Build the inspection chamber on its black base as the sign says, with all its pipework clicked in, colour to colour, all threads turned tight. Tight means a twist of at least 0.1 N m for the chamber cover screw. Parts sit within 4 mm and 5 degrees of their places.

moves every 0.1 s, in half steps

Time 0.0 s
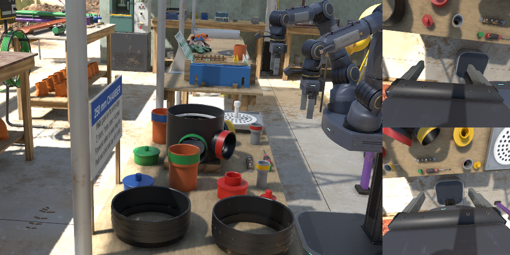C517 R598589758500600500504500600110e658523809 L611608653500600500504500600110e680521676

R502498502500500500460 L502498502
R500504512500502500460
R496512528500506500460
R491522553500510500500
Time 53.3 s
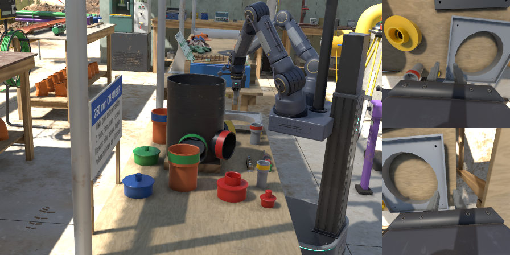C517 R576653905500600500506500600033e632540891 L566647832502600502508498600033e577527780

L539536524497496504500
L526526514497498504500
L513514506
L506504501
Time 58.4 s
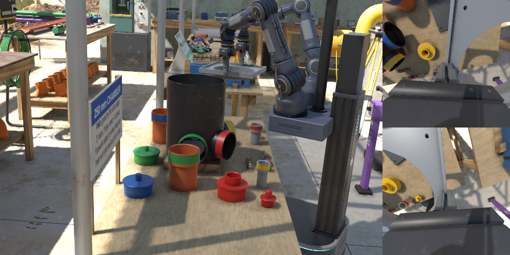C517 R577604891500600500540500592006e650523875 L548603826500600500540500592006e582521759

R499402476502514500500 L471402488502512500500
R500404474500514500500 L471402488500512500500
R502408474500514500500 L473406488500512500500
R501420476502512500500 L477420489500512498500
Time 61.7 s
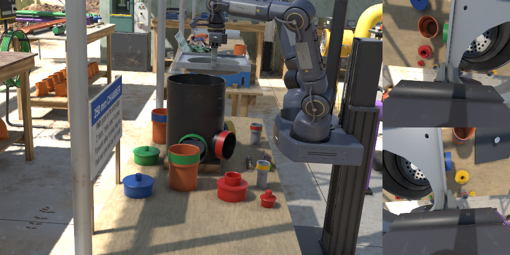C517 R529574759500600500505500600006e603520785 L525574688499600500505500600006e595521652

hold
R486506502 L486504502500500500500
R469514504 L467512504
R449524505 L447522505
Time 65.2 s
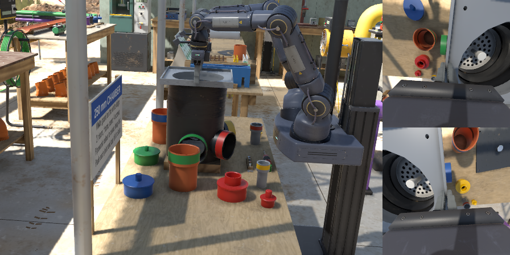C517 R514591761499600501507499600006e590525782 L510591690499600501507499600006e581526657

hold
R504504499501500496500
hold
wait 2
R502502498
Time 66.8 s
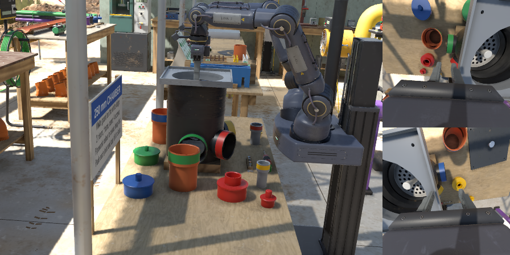C517 R514586772502600502516498599062e590525784 L509585678500600501507499600025e584526652

R496548598502526498500 L497508405
R496552602502526500500 L498508415
R496558604502526500500 L499506435
R494560602502524502500 L500502456
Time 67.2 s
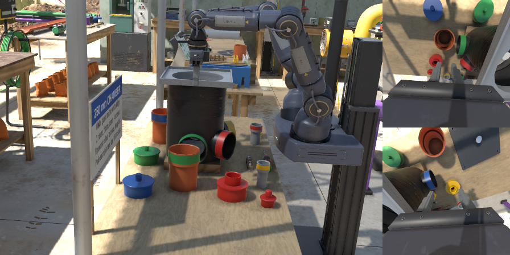C517 R512597792503600502534497594062e589528790 L508587660500600501507499600025e586526647

R492566598503524505500 L501500478
R489568593505522507500
R490574589507520509500
R488578589509520511500
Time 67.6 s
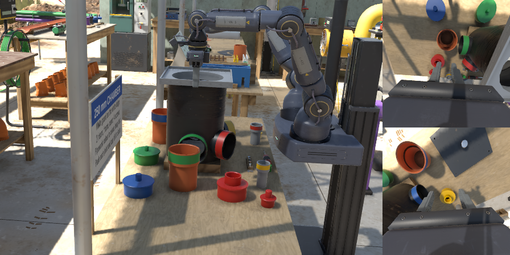C517 R510611812500600505548496587062e585532795 L508587658500600501507499600025e586526646

R487580581508518513500
R483584578510516516500
R482586572510514518500
R482588570511512520500
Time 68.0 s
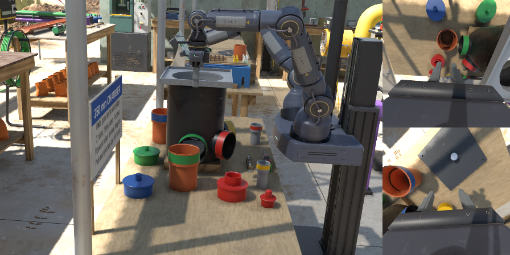C517 R507629828491599511559496581062e580538800 L508587658500600501507499600025e586526646

R482590570511512520500
R482588568511512520500
R485582565510512518500
R487568553508510515500
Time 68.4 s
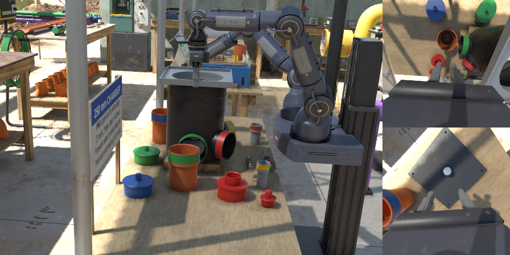C517 R503647842480596520566498575062e574546804 L508587658500600501507499600025e586526646

R489552537507506511500
R491538521505502507500
R495518509
hold
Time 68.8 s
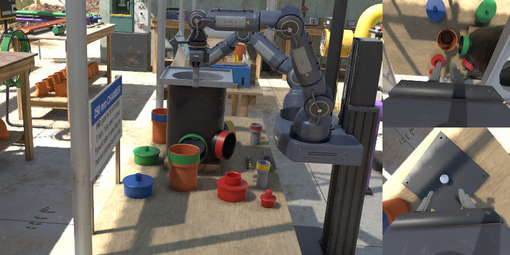C517 R501656848476594524568499573062e571552806 L508587658500600501507499600025e586526646

hold
hold
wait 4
R496514501
R489532507
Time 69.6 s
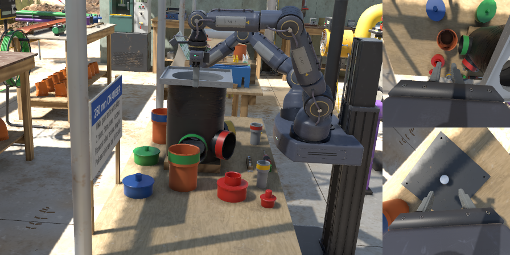C517 R500658848476594524568499573062e570553807 L508587658500600501507499600025e586526646

R482556510500502502500
R478566513
R478572513
R480568515
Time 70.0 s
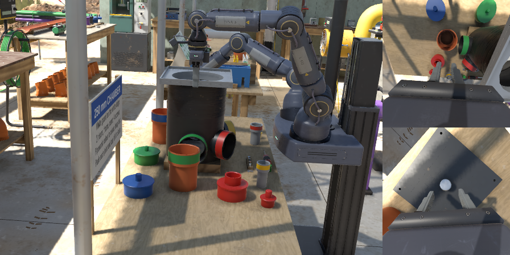C517 R495671851475594524569500573062e564564809 L508587658500600501507499600025e586526646

R482564514
R486556514
R488544511
R493530509
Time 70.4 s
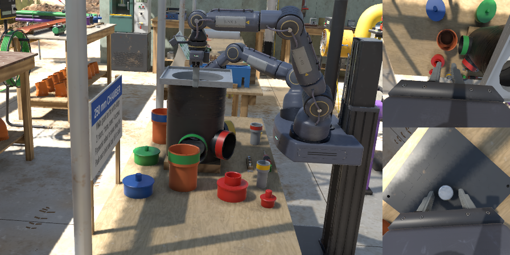C517 R492683854475594524569500573062e561576811 L508587658500600501507499600025e586526646

R495514503
hold
R502498498
hold
R502498498500500500460
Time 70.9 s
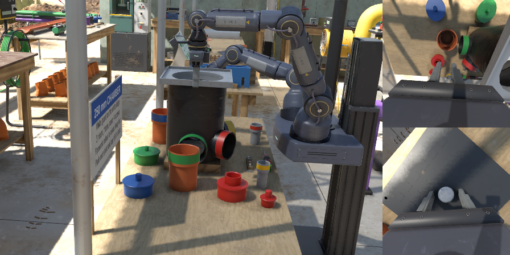C517 R492684854475594524569500573062e560579811 L508587658500600501507499600025e586526646

R502498500498500500460
R502498500500500500460
R502498500500500500460
R500496498500500500460
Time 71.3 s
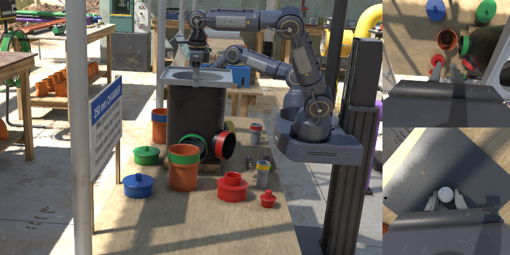C517 R492684854475594523569500573035e560579812 L508587658500600501507499600025e586526646

R502496498500500500490
R502496498500500500490
R502496498500500500490
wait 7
R500494498
hold
hold
R500486498
R500478500
R500464500
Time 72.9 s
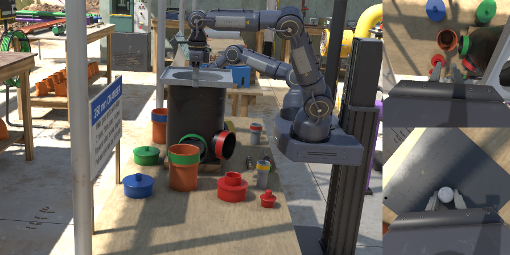C517 R492683854476594523569500573035e561578812 L508587658500600501507499600025e586526646

R502454500
R503438496
R502430498
R501422494500498502500
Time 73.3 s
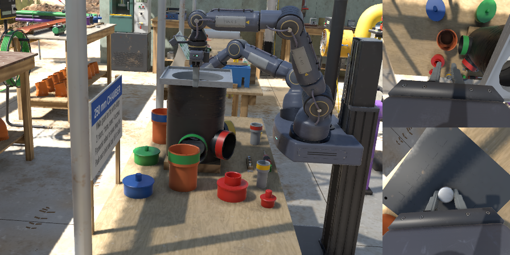C517 R492673854475594523569500573035e563571811 L508587658500600501507499600025e586526646

R501418494
R498410488498496502500
R496400483498494502500
R497392477497492504500
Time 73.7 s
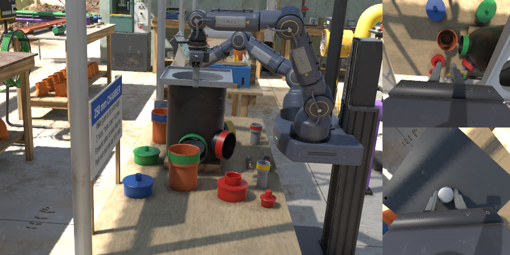C517 R491656852474594521566502575035e567560810 L508587658500600501507499600025e586526646

R498388471495490503500
R497384465494488503500
R495384461494486503500
R495386461494486503500
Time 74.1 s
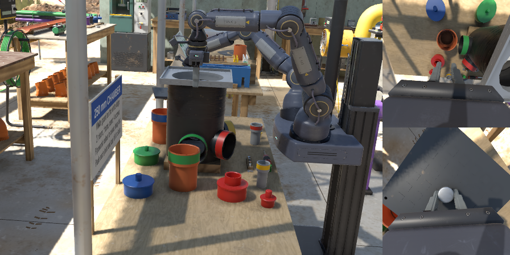C517 R491634846471595514560506580035e575548808 L508587658500600501507499600025e586526646

R493386461494486503500
R495386461493486505500
R496386453493486505500
R500390445495482503500
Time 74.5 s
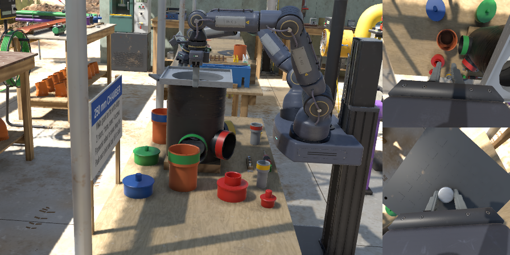C517 R489612837468595506551511585035e580541806 L508587658500600501507499600025e586526646

R499398437495480503500
R502404428495476503500
R505410420497476504500
R509420408499472504500
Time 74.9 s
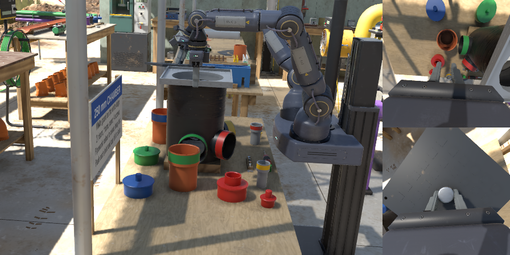C517 R489593823467594499536514592035e585535802 L508587658500600501507499600025e586526646

R512428401499470504500
R514444397499468504500
R517452391502468502500
R519466390504468503500
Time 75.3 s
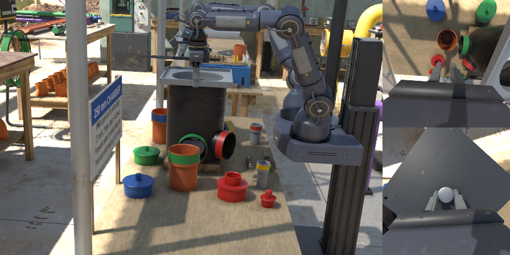C517 R492582803466594492514514598035e590530797 L508587658500600501507499600025e586526646

R520472388504466503500
R520482388504466503500
R522486386504466503500
R522488384505466505500
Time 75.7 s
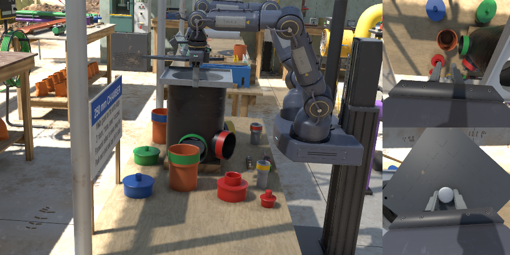C517 R495579779468594487490511599035e593526793 L508587658500600501507499600025e586526646

R522486384505466505500
R524486384504466503500
R524488386504466503500
R521490394504468503500
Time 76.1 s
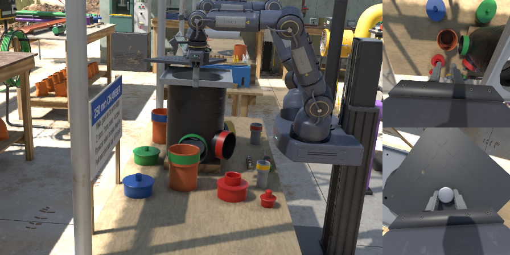C517 R499578756469594483466507594035e593525788 L508587658500600501507499600025e586526646

R521490396504468503500
R519488406504472503500
R520488416504476503500e481506477 L502498500
R516490426504478503500
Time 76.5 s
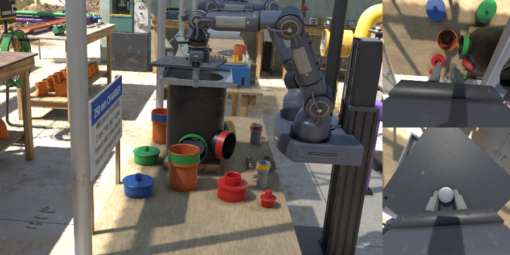C517 R503577736472594480448503585035e590525782 L508587658500600501507499600025e586526646

R515490435502480502500
R514492445502482502500
R513494453502486502500
R509502467502490502500
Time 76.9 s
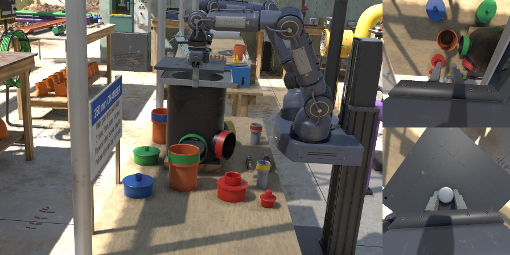C517 R505576724474594478437500578035e587526778 L508587658500600501507499600025e586526646

R507510477500494502500
R506516489500496502500
R505516495
hold
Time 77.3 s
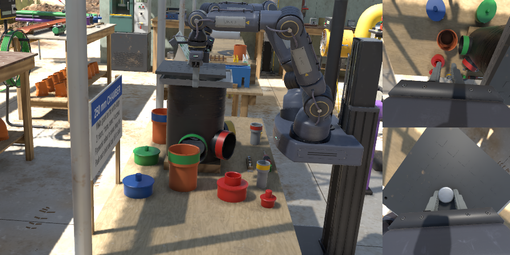C517 R506580720474594478434499575035e587526777 L508587658500600501507499600025e586526646

hold
R504494503
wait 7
R504494503
hold
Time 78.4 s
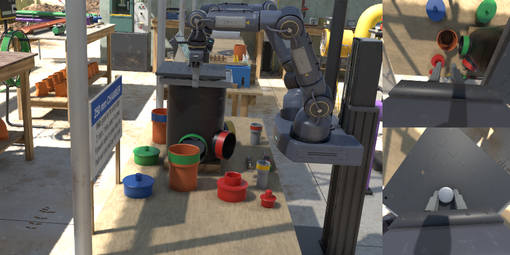C517 R506581720474594478434500575035e587526777 L508587658500600501507499600025e586526646

hold
R502494502
hold
R504494503
R509494507
R514496512
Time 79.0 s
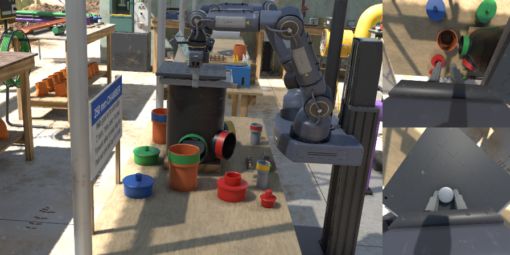C517 R506581721474594478434500575035e587526777 L508587658500600501507499600025e586526646

R521496521498500500500
R525496526
R523498525
R520500519500500500500
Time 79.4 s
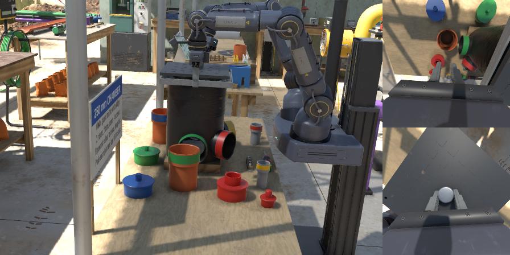C517 R510582725474594477434500575035e591524781 L508587658500600501507499600025e586526646

R514504512
R509506507
R506504503
R504502501
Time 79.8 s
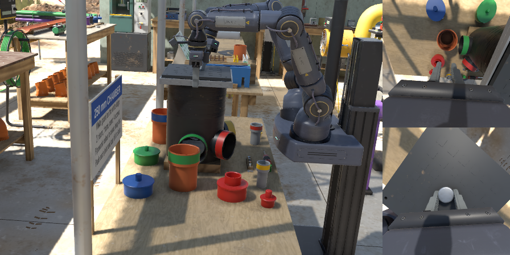C517 R512584726475594477434501575035e592524782 L508587658500600501507499600025e586526646

R502504500
R502508502
R504510503
R504510501
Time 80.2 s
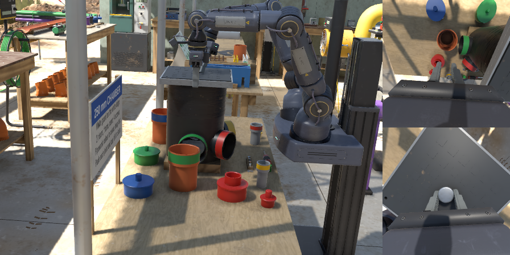C517 R511587726475594477434500575035e592524783 L508587658500600501507499600025e586526646

R504504501
hold
hold
R502504500500500498520
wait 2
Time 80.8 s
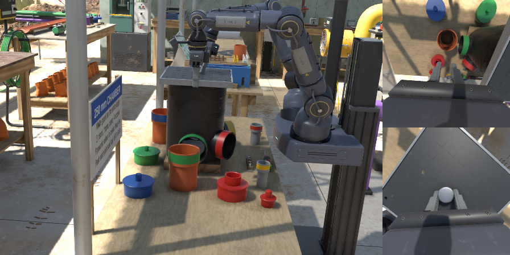C517 R511587726474594478434500575035e592524782 L508587658500600501507499600025e586526646

hold
hold
R502502502500500500500 L502498500
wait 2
R505488507
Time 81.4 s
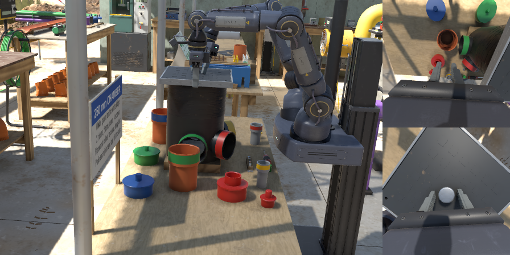C517 R512588726475594477434500575055e592524782 L508587657500600501507499600025e586527646

R511472510
R516450512
R518434513
R513418510
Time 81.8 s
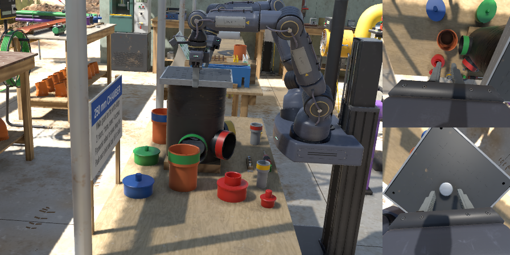C517 R514579728475594477434500575055e595523784 L508587658500600501507499600025e586527646

R505412505
R500416500
R498426498
R500446498
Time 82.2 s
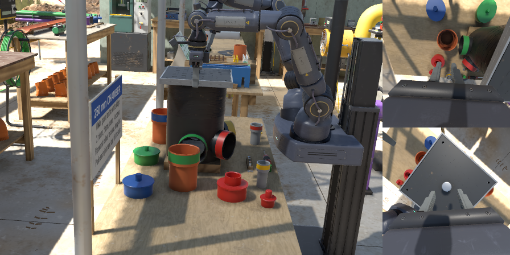C517 R514562729475594477434501575055e595522781 L508587658500600501507499600025e586527646

R500462498
R502480500
hold
hold
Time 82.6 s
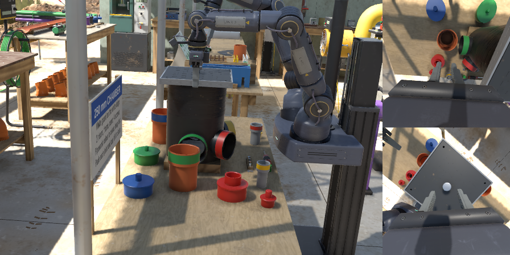C517 R514557728475594477434500575055e594523780 L508587658500600501507499600025e586527646

hold
R502496500 L502494500
R502484500e498486502 L502482500e496486497
R502466500e498468502 L502466500e496468497
R502450502e498454500 L504452501e496456499
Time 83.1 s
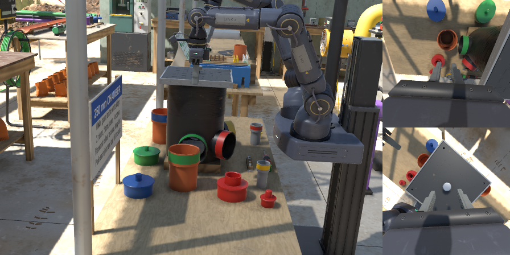C517 R514554728475594477434500575055e594520780 L508584657500600501507499600025e586523646

R504442503e497456495 L504444503e498456502
R502448500e496458497 L502446502e498456502
R502454500e496458499 L502454502e496458501
R502456500e498456500 L502454500e496458501
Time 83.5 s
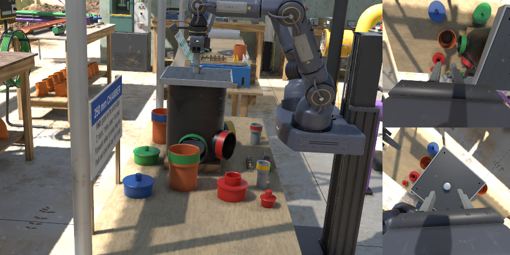C517 R514543728475594477434500575055e594511780 L508574658500600501507499600025e586514646

R504454501e498456498 L502454500e498458502
R504456501e498456500 L504454501e498458502
R502466502e500458502 L504466501e498460500
R502480502e499468504 L502480500e496470499
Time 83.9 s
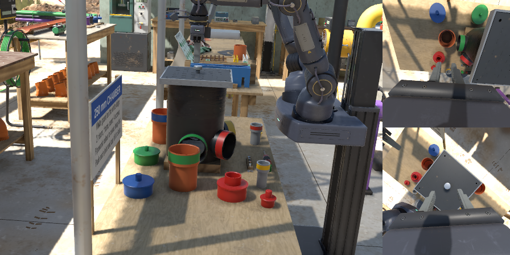C517 R514535728475594478434500575055e594502780 L508565658500600501507499600025e586505646

hold
hold
hold
hold
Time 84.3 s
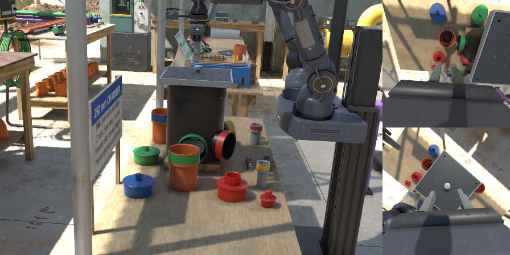C517 R514534728475594477434500575055e594500780 L508565657500600501507499600025e585504646

L506496503502498500495
L511502506502494500500
L519522509504486501500
L527544512506478501500
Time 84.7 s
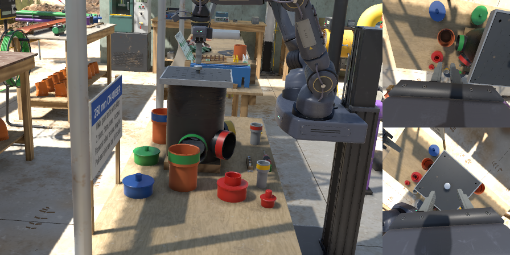C517 R514534728475594477434500575055e594500780 L510568659500600503500497600020e587503645

L536570517508468499500
L546586520510462499500
L553606526514456500500
L557610526516452500500
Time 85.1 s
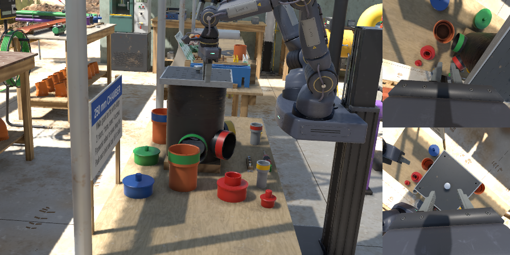C517 R514534728475594477434500575055e594500780 L519587663498599511473489596020e592501643

L557614526516450500500
L557614526514448500500
L555612526514450500500
L557614528516450500500
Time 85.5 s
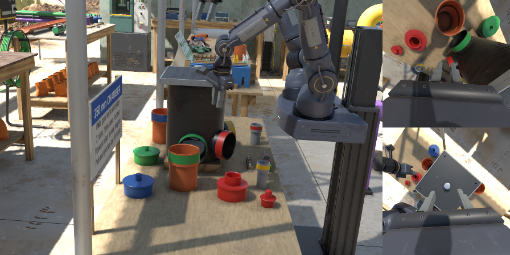C517 R514534728475594477434500575055e594500780 L529607667494598519444481581020e592501642

L556612530514450500500
L556608532512448500500
L559604539508446497500
L564602547507442495500
